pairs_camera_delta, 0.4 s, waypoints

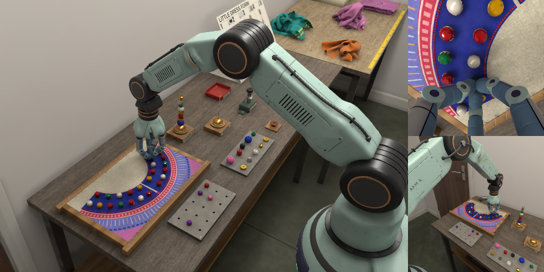R -169 56 1187, -5 78 62, -97 -19 16, 0, tips 0 -8 146, 8 4 147, -7 4 147. Base. Camera 1646, 5 -78 -62

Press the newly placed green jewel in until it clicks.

position x=+2 y=-5 z=-4 rotation rx=-0.2 ry=+0.3 rz=-0.3 grip=-1 thumb thumb_x=+0 thumb_y=+2 thumb_z=-2 index index_x=-5 index_y=-2 index_z=-3 middle middle_x=+5 middle_y=-2 middle_z=-3 | base forward=+0 left=+0 turn_left=+0.0
